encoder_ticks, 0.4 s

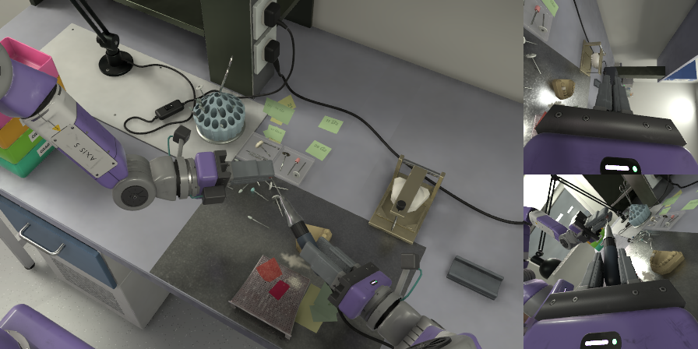R joints 39 53 5 100 63 76 57, 458 -174 134, 29 96 -3, 78 -25 -57, 29. L joints 7 49 11 122 138 53 60, 529 -37 177, 68 -71 -18, -6 -31 95, 6. Torso joints 225. Camera 55 -315 950, 49 30 -82, 50 -86 -1
2492,2645,2105,3190,2762,2917,2695,29,2125,2602,2176,3440,3622,2647,2731,6,225

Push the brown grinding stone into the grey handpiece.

2492,2645,2105,3190,2762,2918,2694,1,2114,2611,2178,3447,3642,2658,2713,0,225
